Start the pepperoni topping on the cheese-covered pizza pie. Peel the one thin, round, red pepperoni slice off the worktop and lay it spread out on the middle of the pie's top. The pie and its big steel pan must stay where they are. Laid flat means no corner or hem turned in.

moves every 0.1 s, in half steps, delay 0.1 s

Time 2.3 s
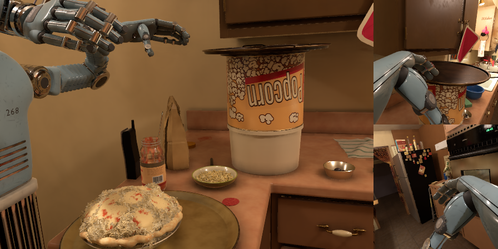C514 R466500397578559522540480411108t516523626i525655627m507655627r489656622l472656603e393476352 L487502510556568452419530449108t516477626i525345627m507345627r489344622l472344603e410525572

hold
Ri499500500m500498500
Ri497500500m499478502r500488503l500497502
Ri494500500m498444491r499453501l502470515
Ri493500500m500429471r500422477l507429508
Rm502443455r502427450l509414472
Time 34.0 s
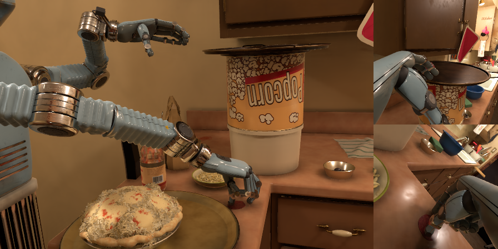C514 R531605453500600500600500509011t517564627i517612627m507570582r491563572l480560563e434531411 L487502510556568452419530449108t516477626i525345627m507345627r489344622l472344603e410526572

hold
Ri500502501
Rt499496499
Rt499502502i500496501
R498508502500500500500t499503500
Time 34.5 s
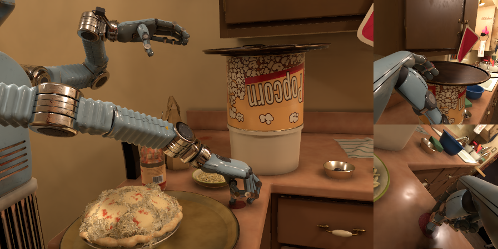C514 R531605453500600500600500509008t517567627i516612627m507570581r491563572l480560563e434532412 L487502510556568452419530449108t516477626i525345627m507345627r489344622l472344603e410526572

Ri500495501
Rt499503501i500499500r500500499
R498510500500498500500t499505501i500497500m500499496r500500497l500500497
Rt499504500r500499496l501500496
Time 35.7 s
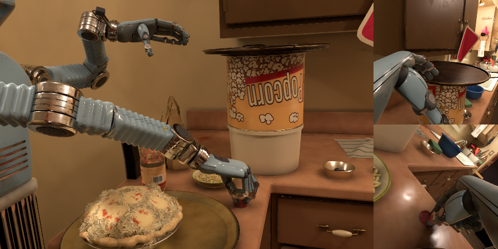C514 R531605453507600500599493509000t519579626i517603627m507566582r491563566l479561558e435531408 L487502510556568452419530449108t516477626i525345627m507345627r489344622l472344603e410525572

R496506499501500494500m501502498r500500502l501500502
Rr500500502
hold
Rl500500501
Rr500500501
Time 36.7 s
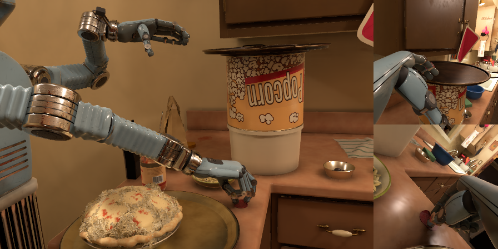C514 R530604453518598501598482509000t518575626i516611628m507568582r490563571l479560563e434532405 L487502510556568452419530449108t516477626i525345627m507345627r489344622l472344603e410525572

Rt497487500r500500501
Rt497487500
Rt499498498
Rt500499499
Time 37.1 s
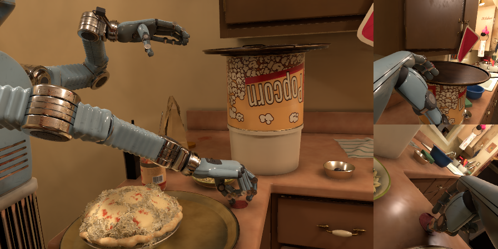C514 R530605453518598502598482509006t516569625i516613627m507569582r490563572l479560563e434532405 L487502510556568452419530449108t516477626i525345627m507345627r489344622l472344603e410525572

R498508500
Rt500496500
Rt500497500
Rt500499500
Rt500499500
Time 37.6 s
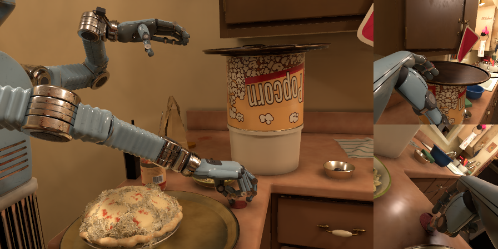C514 R530605453518598501598482509005t517569623i516613627m507569582r490563572l479560563e434532405 L487502510556568452419530449108t516477626i525345627m507345627r489344622l472344603e410525572

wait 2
Rt500499501
Rt500499500
Rt500499501
Rt500498500
R498504500500500498500t500499501
R496504499501500494500t500499500
R494502499500500488500
R496502499502500488500
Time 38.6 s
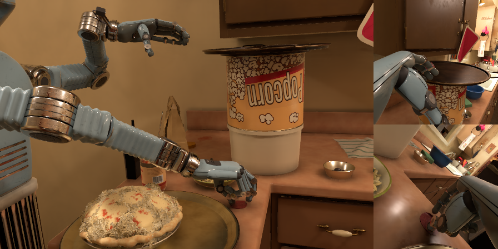C514 R530605453521598502597479509004t517570623i516613627m507569582r490563572l479560563e434533403 L487502510556568452419530449108t516477626i525345627m507345627r489344622l472344603e410525572

Rt500499501
Rt500495501
Rt500497501
hold
Rt501506501i503495499
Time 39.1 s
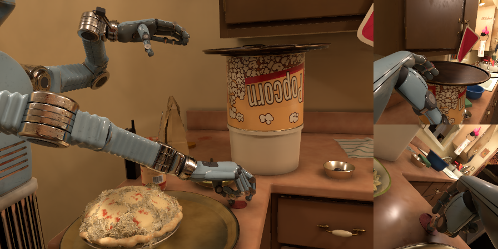C514 R530605453524597502597476508006t517569623i516613627m507569582r490563572l479560563e434534402 L487502510556568452419530449108t516477626i525345627m507345627r489344622l472344603e410525572

Ri503493500
Ri503494500
Ri502497500m500498500
Ri502499500
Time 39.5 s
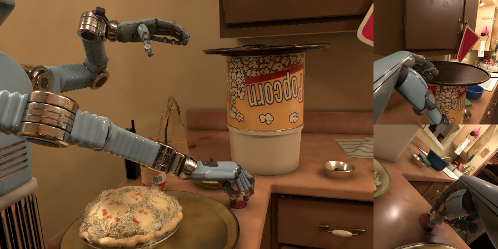C514 R530605453524597502597476509000t518573625i520606627m507570582r490563572l479560563e434534402 L487502510556568452419530449108t516477626i525345627m507345627r489344622l472344603e410525572

Ri502500500
Ri502500500
Ri502500500
Ri502500500
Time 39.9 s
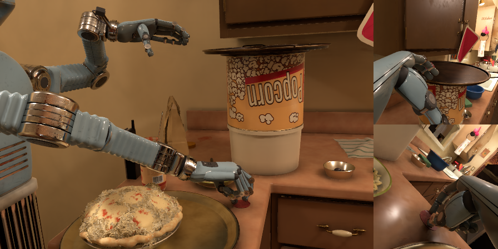C514 R530605453524597502597476509000t519576624i523606627m507569582r490563572l479560563e434535402 L487502510556568452419530449108t516477626i525345627m507345627r489344622l472344603e410525572

Ri502500500
hold
hold
hold
R502504500498500510500t498497504i492503500
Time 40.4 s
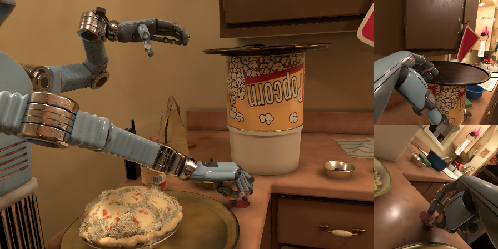C514 R530605453524597502597475509000t519576624i525606627m507569582r490563572l479560563e434535402 L487502510556568452419530449108t516477626i525345627m507345627r489344622l472344603e410525572

R506506501497500522500t497495502
R508510499496500526500i494501500
R506512499498500524500i498498500
R502508498498500514500t498495501
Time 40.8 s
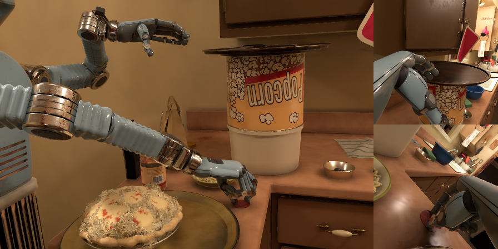C514 R531605454510600501599490509000t518576625i517608627m507569582r490563572l479560563e435530409 L487502510556568452419530449108t516477626i525345627m507345627r489344622l472344603e410525572

Rt498494502
R498506500t498494502
Rt498494502
Rt498495501
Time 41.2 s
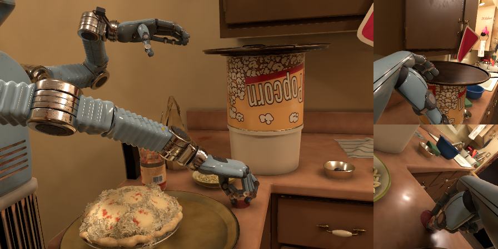C514 R531605454506600500599494509000t516572626i516607627m507569582r490563572l479560563e435530409 L487502510556568452419530449108t516477626i525345627m507345627r489344622l472344603e410525572

R500500500t498495501
Rt498495501
Rt499496501
hold
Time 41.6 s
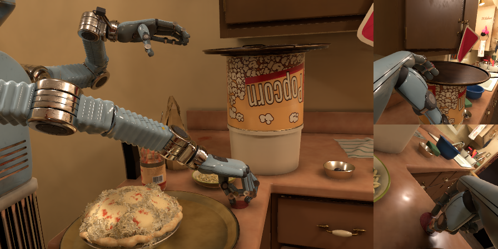C514 R531605454506600500599494509003t515568627i516607627m507569582r490563572l479560563e435530409 L487502510556568452419530449108t516477626i525345627m507345627r489344622l472344603e410525572

hold
R500500500
hold
Rt500501500
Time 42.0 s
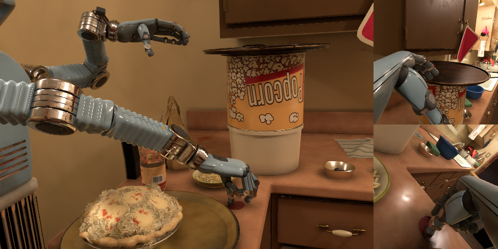C514 R531605453506600500599494509010t515563628i516607627m507571582r490563572l479560563e435530409 L487502510556568452419530449108t516477626i525345627m507345627r489344622l472344603e410525572

Rt500504499
Rt500504498
Rt500505496
Rt499508497
Rt498504500i500504500
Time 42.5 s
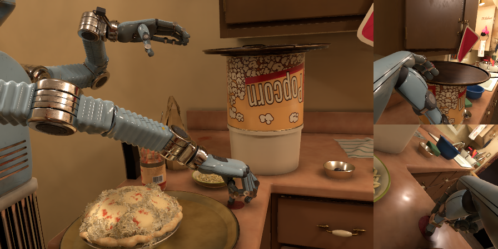C514 R531605454506600500599494509002t517570626i516607627m507570582r490563572l479560563e435530409 L487502510556568452419530449108t516477626i525345627m507345627r489344622l472344603e410525572

R498502498t499498502
R498508498t500497501
R498508500
Rt499498499
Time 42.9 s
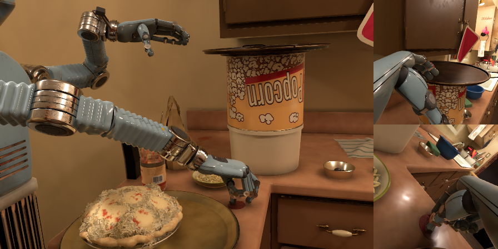C514 R531605453506600500599494509005t517568626i516611627m507569582r490563572l479560563e435530409 L487502510556568452419530449108t516477626i525345627m507345627r489344622l472344603e410525572

hold
Rt498498499
hold
Rt498498500
Rt498497500
R498498498
R498486498
R498484500t498497500
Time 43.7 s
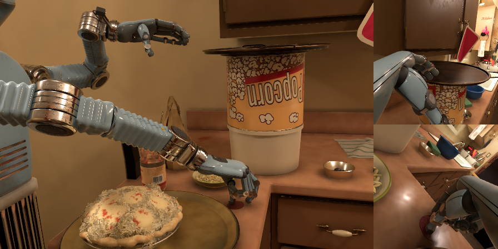C514 R531605453506600500599494509006t516567626i516611627m507569582r490563572l479560563e435529409 L487502510556568452419530449108t516477626i525345627m507345627r489344622l472344603e410525572

Rt499499500
Rt499500500
Rt500501500
Rt500502500i500498500
R496500497t500504501i500495500
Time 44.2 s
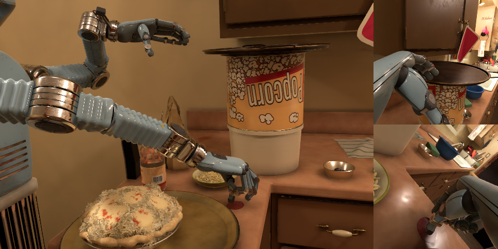C514 R530603454506600500599494509006t517567626i516610627m507569582r490563572l479560563e435528408 L487502510556568452419530449108t516477626i525345627m507345627r489344622l472344603e410525572

R494500497t500505500m499500500
R492498497t500505499i500495500
R490498496
R492500497
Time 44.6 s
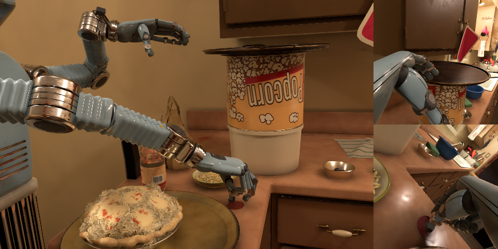C514 R529603453506600500599494509000t518572626i517606627m506569582r490563572l479560563e435528406 L487502510556568452419530449108t516477626i525345627m507345627r489344622l472344603e410525572

hold
hold
hold
Rt499498501i500498500m500500499r500500499l501500499
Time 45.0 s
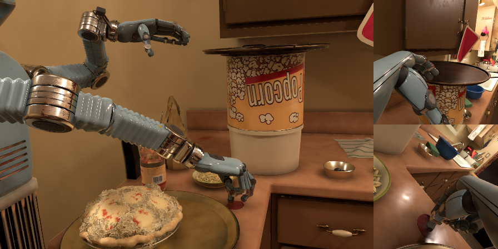C514 R529603453506600500599494509000t518576626i517606627m506568582r490563572l479560563e435527406 L487502510556568452419530449108t516477626i525345627m507345627r489344622l472344603e410525572

Rt499498500i500498500m500501500r500500499l501500500
R500502500502500502500t499500500r500501500
R502506500501500506500r500500501
R504506501499500508500
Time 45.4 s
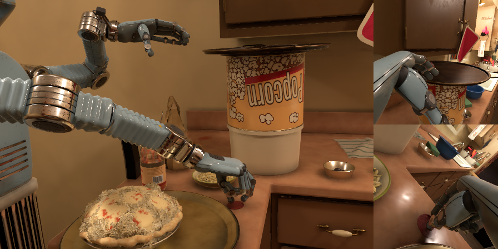C514 R529604453505600501600495509000t518574627i517605627m506568581r491563572l480560563e435528407 L487502510556568452419530449108t516477626i525345627m507345627r489344622l472344603e410525572

R506504501499500506500t499500500m501500500
R504502501499500504500
R502504498r500500499
R502506500
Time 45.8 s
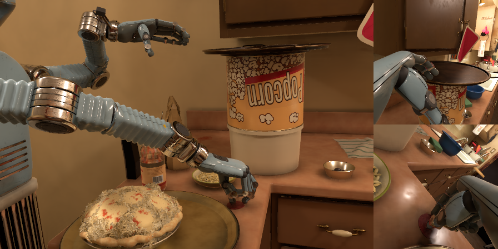C514 R530605453500600500600500509000t518574627i517605627m507568581r491563572l480560563e435529409 L487502510556568452419530449108t516477626i525345627m507345627r489344622l472344603e410525572

R502506500
Rt498500500
Rt498501499
hold
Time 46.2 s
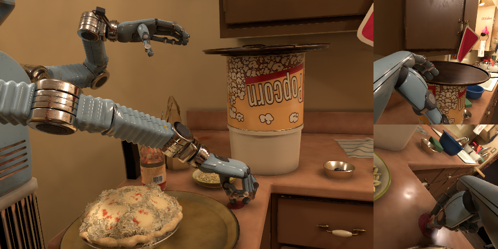C514 R530605453500600500600500509000t518574627i517605627m507568581r491563572l480560563e435530410 L487502510556568452419530449108t516477626i525345627m507345627r489344622l472344603e410525572

Rt498501499i500498500
Rt497500500
Rt498502500i499499500
R498506498t499502500i500497500m500500499r500500499l500501498
Rt499503499i500496499m500499496r500499496l501500497
Rl501500496
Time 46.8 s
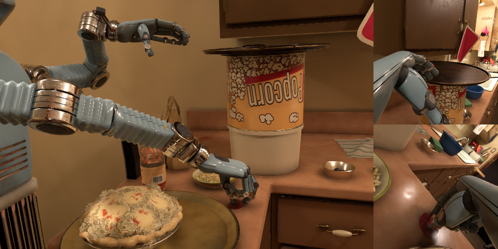C514 R530605453501600500600499509000t517576626i517604627m507569581r491563571l479561562e435530410 L487502510556568452419530449108t516477626i525345627m507345627r489344622l472344603e410525572

Rm500499496r500500496l501500496
Rm501499496r500500496l501500497
Rr499500496l500500497
Rm500499496l500501497
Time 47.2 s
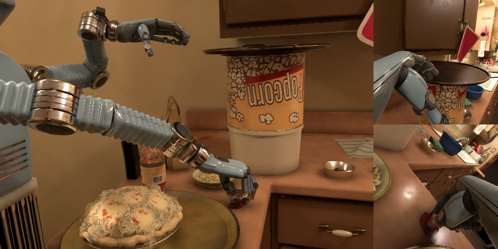C514 R530605453500600500600500509000t517577626i517602627m507569579r491562565l480561557e435530410 L487502510556568452419530449108t516477626i525345627m507345627r489344622l472344603e410525572

Rm500499496r499501497
Rt499502500i500497500
Rm500499496r500501498l501500499
Rm500499496r500501498l501500498
Rt499503499m500499496
Rm500499496
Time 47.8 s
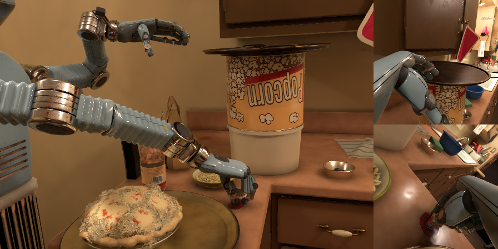C514 R530605453500600500600500509000t517578626i517600627m507570574r491563561l479562553e435530410 L487502510556568452419530449108t516477626i525345627m507345627r489344622l472344603e410525572

Ri500498500r499501499
Rm501499496
Ri500497500
Rm500499496r500501498l500500499
Rt499503500
Ri500498500m500499496l500500498
Rt499503499i500498500m500499496
Rt499504498i501496499
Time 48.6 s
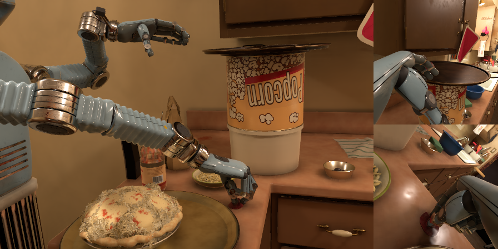C514 R530605453500600500600500509000t517579626i517598627m507572571r490564559l478562551e435530410 L487502510556568452419530449108t516477626i525345627m507345627r489344622l472344603e410525572

Rt499505498r499501499
Rt499504499
hold
hold
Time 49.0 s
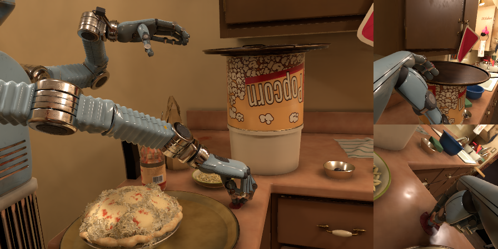C514 R530605453500600500600500509000t518580626i518597626m507572570r490565558l478562551e435530410 L487502510556568452419530449108t516477626i525345627m507345627r489344622l472344603e410525572

R498492500i500497500
R496478497
R493462495t499504499e505460481
R489454494t499505498e503450478
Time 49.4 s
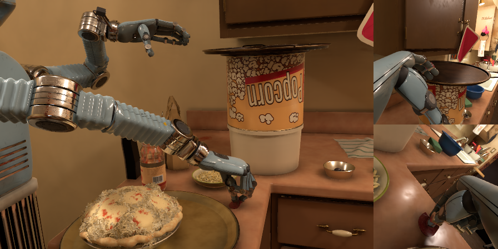C514 R529601453501600500600499509000t518579626i518597627m507573570r490565558l478562551e435525407 L487502510556568452419530449108t516477626i525345627m507345627r489344622l472344603e410526572

R487460492i500497499
R487472490
R491488495
R496496497
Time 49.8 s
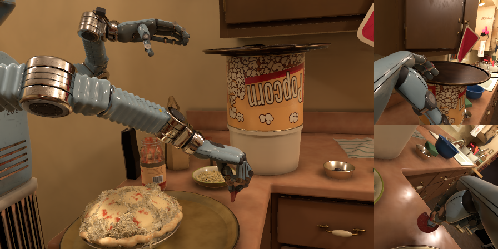C514 R527595451501600500600499509000t518580626i518597626m507572570r490565558l478562551e435519403 L487502510556568452419530449108t516477626i525345627m507345627r489344622l472344603e410525572

hold
hold
hold
hold
hold
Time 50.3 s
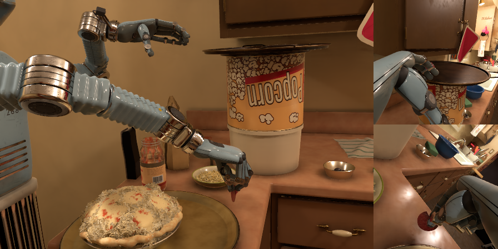C514 R527595451501600500600499509000t518580626i518597626m507572570r490565558l478562551e435519403 L487502510556568452419530449108t516477626i525345627m507345627r489344622l472344603e410525572

hold
hold
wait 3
R496484497500502500500
R493466495500506500500
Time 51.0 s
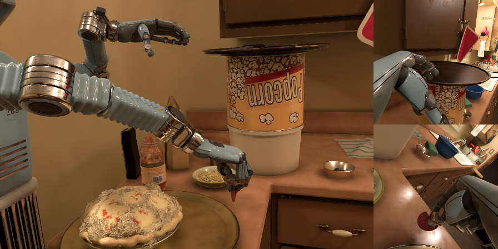C514 R527592451501600500600499507000t518580626i518597626m507572570r490565558l478562551e435518402 L487502510556568452419530449108t516477626i525345627m507345627r489344622l472344603e410525572

R486446488500510500500
R476436484500512500500
R465424478500516500500e488430472 Le500500500
R453420475500518502500e484420473
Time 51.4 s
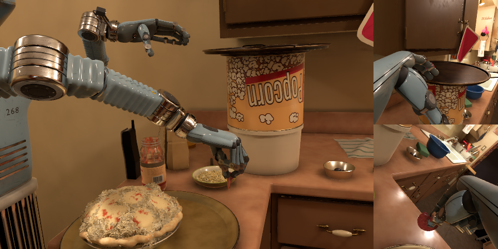C514 R521578447502600500600498497000t518580626i518597626m507572570r490565558l478562551e434506397 L487502510556568452419530449108t516477626i525345627m507345627r489344622l472344603e410525572

R440424470500520502500
R430432469500520502500
R422440468500520502500
R414452468499518504500e469438467
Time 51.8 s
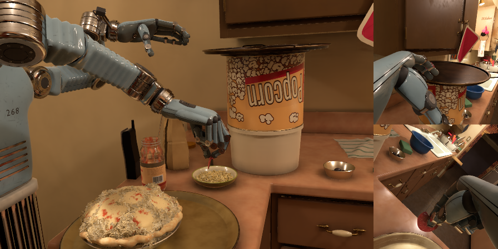C514 R507565441502600500599498484000t518580626i518597626m507572570r490565558l478562551e428491389 L487502510556568452419530449108t516477626i525345627m507345627r489344622l472344603e411526572

R410462470499518504500e468444471
R405470471499520504500e469452477
R403482473499520504500e473460482
R401490474499520504500e478466488
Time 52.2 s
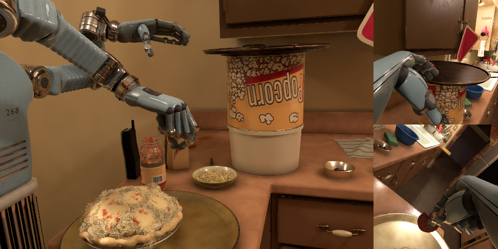C514 R487558435501600500595499470000t518580626i518597626m507572570r490565558l478562551e422480383 L487502510556568452419530449108t516477626i525345627m507345627r489344622l472344603e411526572

R400498480499520504500e483474495
R399508484500520502500e489480506
R402520491500520502500e499486518
R408526496499518504500
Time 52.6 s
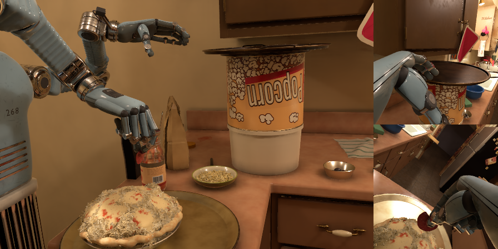C514 R466560431502600501590499457000t518580626i518597626m507572570r490565558l478562551e419476384 L487502510556568452419530449108t516477626i525345627m507345627r489344622l472344603e411526572

R427532503497512504500
R449538504
R473538502
R492534497
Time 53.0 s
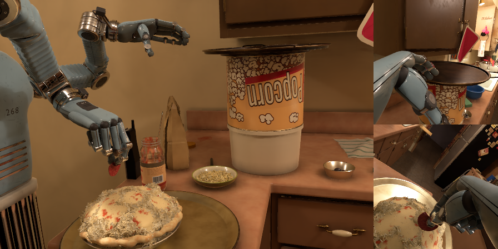C514 R454568432501600500588499452000t518580626i518597626m507572570r490565558l478562551e423479389 L487502510556568452419530449108t516477626i525345627m507345627r489344622l472344603e410526572

R507528493
R516524488
R523522485
R527520484
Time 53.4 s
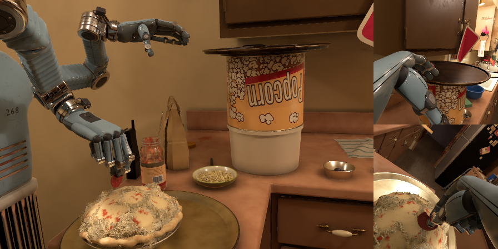C514 R457573430500600500588500452000t518580626i518597626m507572570r490565558l478562551e425483388 L487502510556568452419530449108t516477626i525345627m507345627r489344622l472344603e410526572

R526518486
R522518487
R520516487e501506492
R516514488
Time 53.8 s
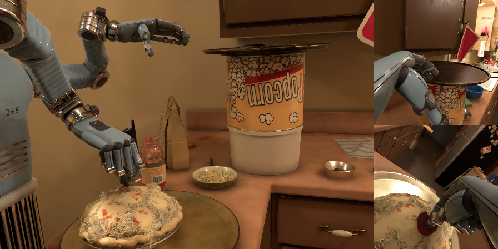C514 R463577427500600500588500452000t518580626i518597626m507572570r490565558l478562551e426486385 L487502510556568452419530449108t516477626i525345627m507345627r489344622l472344603e411526572

R509506493
R502502498
hold
hold
R502500498503500505500
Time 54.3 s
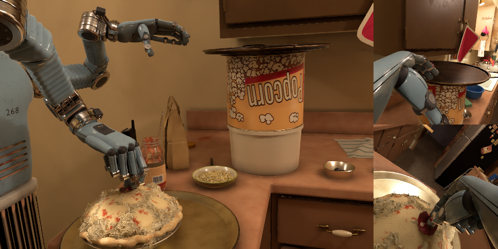C514 R464578426500600500588500452000t518580626i518597626m507572570r490565558l478562551e426487385 L487502510556568452419530449108t516477626i525345627m507345627r489344622l472344603e410526572

R507502495510500516500
R509504493511500518500
R505506497
R500508500
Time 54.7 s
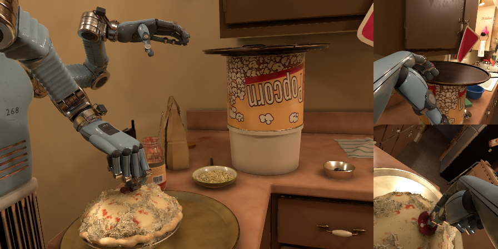C514 R465579425490599506587511452000t518580626i518597626m507572570r490565558l478562551e424487380 L487502509556568452419530449108t516477626i525345627m507345627r489344622l472344603e410526572

R500508500
R500508498
R500500498
R500498500
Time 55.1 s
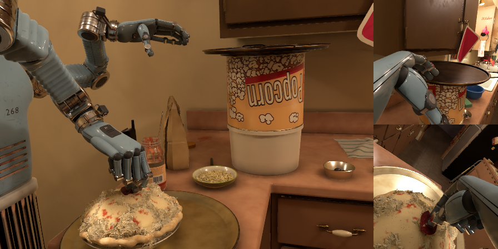C514 R465580425491599506587511452000t518580626i518597626m507572570r490565558l478562551e424488380 L487502510556568452419530449108t516477626i525345627m507345627r489344622l472344603e410526572

hold
hold
hold
hold
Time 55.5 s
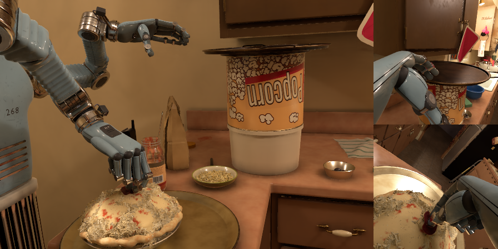C514 R465579425491599506587511452000t518580626i518597626m507572570r490565558l478562551e424488380 L487502510556568452419530449108t516477626i525345627m507345627r489344622l472344603e410526572

hold
hold
hold
R498502500
hold
